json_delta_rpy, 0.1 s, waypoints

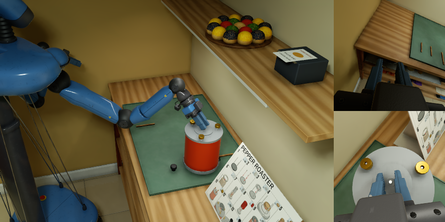R 301 -877 242, -1 -67 -74, -100 2 0, 22. L 501 52 254, 61 -58 -54, -62 -78 13, 28. Base. Camera -902 -1330 1156, 73 40 -55, 48 -88 1

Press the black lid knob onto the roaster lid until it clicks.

{"right": {"position": {"x": -1.4, "y": 0.7, "z": 14.4}, "rotation": {"roll": 0.0, "pitch": 0.0, "yaw": -0.4}}, "left": {"position": {"x": 0.0, "y": -0.1, "z": -0.3}, "rotation": {"roll": 0.6, "pitch": 0.3, "yaw": -0.2}}, "base": {"forward": 0.3, "left": -0.3, "turn_left": 0.0}}
